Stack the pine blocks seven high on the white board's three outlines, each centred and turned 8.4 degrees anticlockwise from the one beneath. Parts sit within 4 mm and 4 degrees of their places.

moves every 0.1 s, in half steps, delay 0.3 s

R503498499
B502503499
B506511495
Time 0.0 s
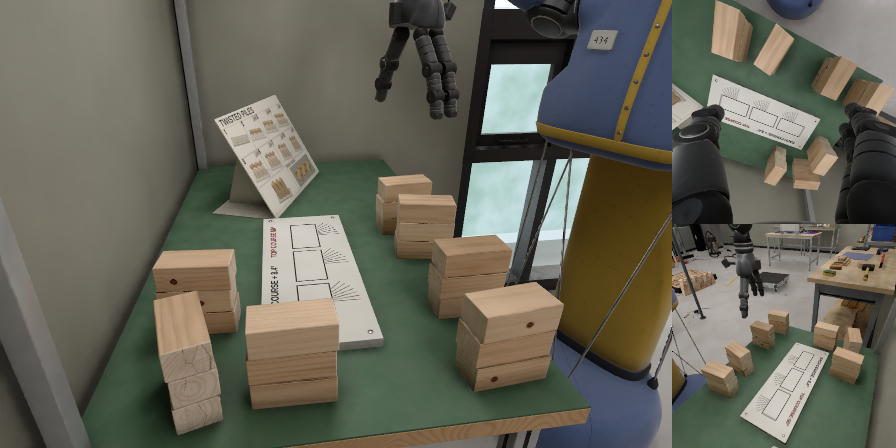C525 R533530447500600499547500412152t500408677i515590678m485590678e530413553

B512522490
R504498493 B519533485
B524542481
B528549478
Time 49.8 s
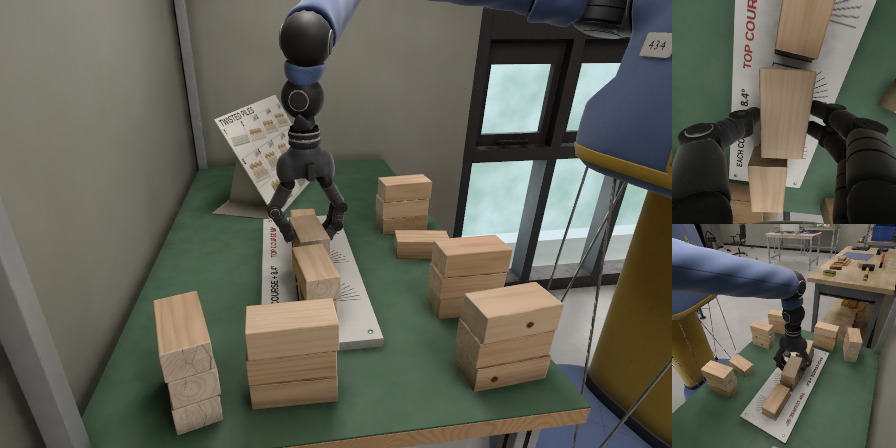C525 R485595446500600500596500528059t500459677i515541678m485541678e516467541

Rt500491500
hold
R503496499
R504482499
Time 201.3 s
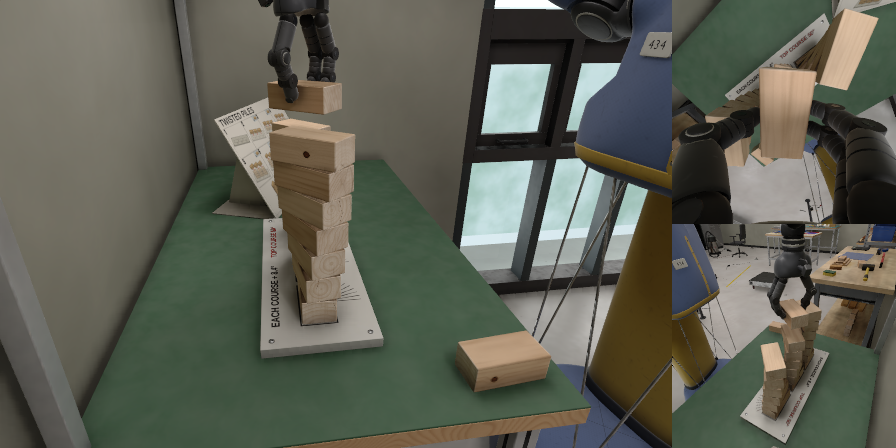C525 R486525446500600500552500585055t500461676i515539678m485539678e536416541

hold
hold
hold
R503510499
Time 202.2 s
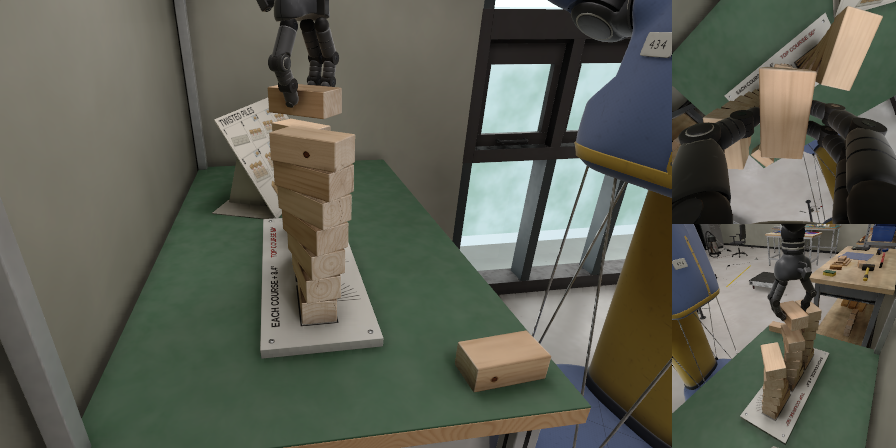C525 R486528446500600500552500585055t500461676i515539678m485539678e535417541

R504520499e494512500
R503510499e496508501
R503502499
hold
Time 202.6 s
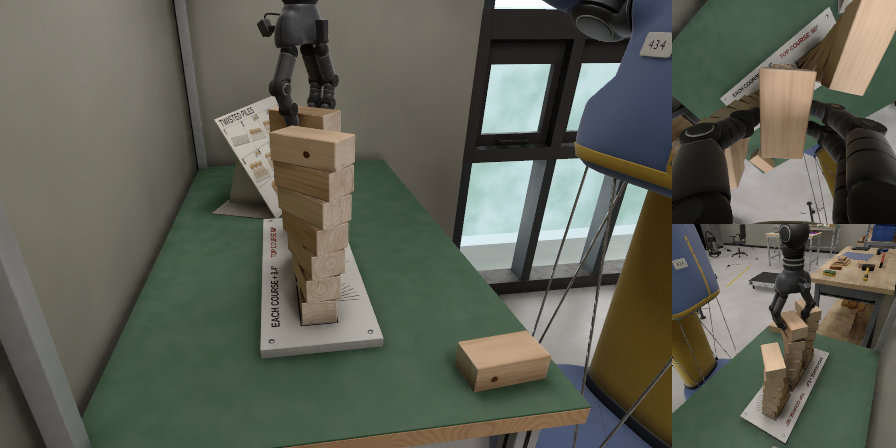C525 R486537446500600500553500585055t500461676i515539678m485539678e532422541

hold
Rt500507499i500494499m500494499
R503496499t500501500i500499500m500499500
Rt500499500i500502500m500502500
R503496499t500498500i500503500m500503500
Rt500496500i500504500m500504500
Rt500492500i500507500m500507500
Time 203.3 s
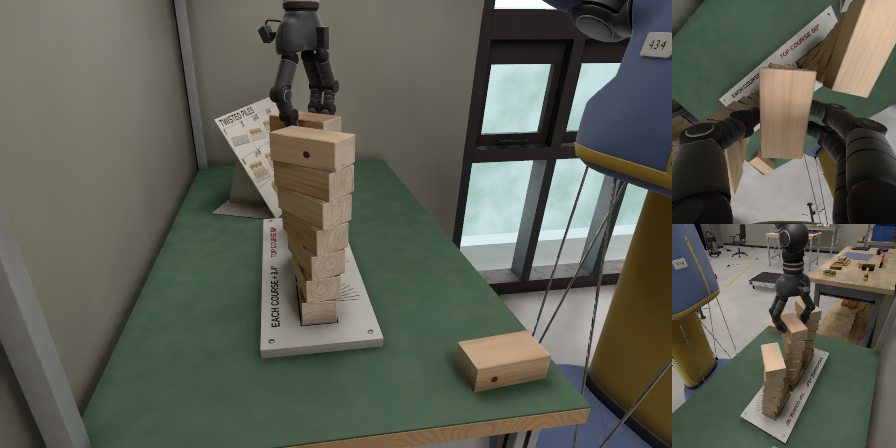C525 R486539446500600500553500585057t500460677i515539678m485539678e531423541

Rt500487500i500512500m500512500
hold
R505486497
R505468497
R511450491500498500500
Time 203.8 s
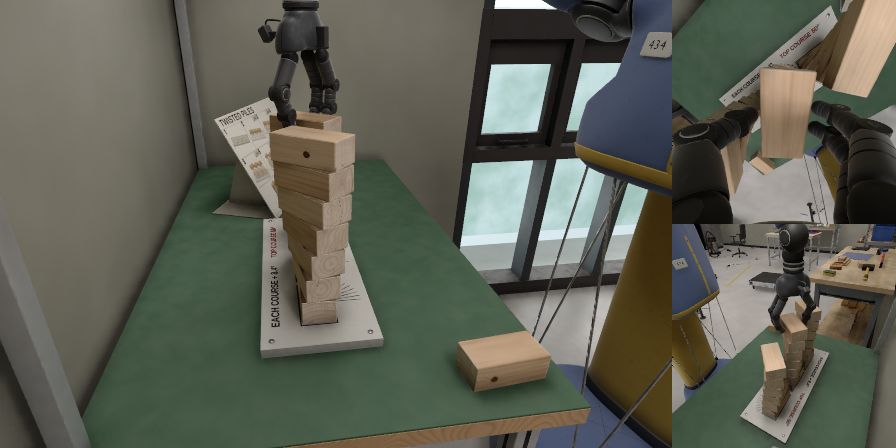C525 R486539446500600500553500585074t500451677i515548678m485548678e531423541

R520442483500494500500
R535444467500490500500
R553458449500486500500e509474471
R570476436500480500500e504478461
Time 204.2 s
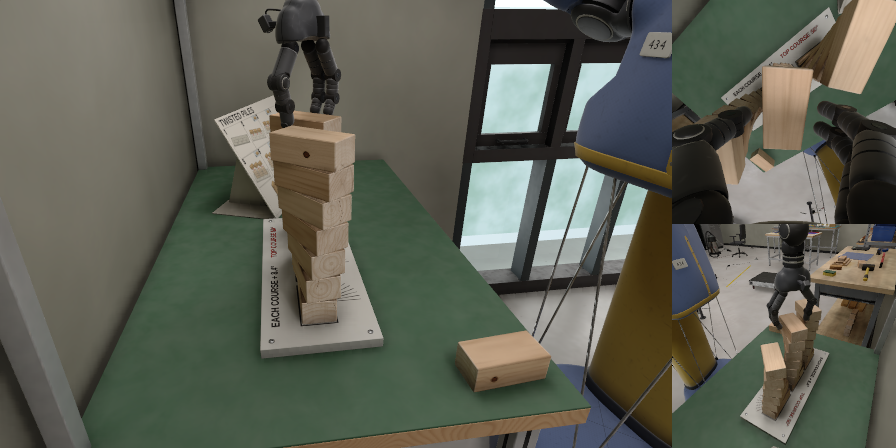C525 R486533446500600500552500585085t500446677i515553678m485553678e533420541

R579486426500478500500e500482454
R580496424500478500500e494488450
R579504426501478498500e493494448
R576520431499478497500e489504448
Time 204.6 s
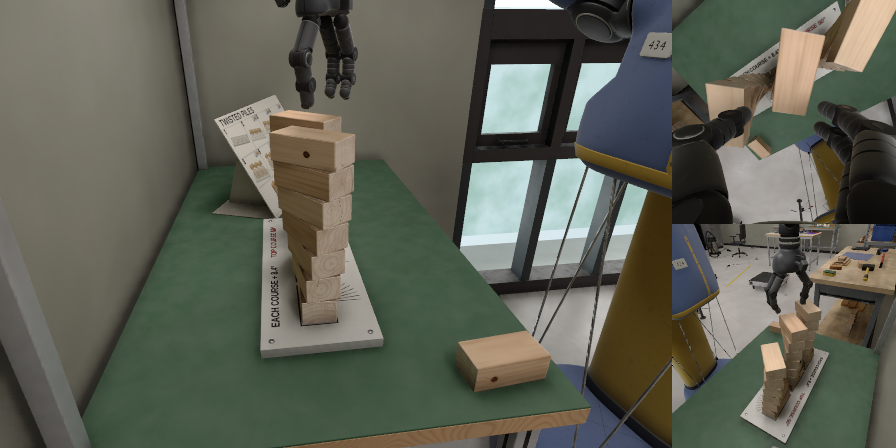C525 R497525436500600500543500590085t500446677i515553678m485553678e535414535

R569540438498480499500
R564556442498482499500
R561570446501484498500
R561576446498484499500
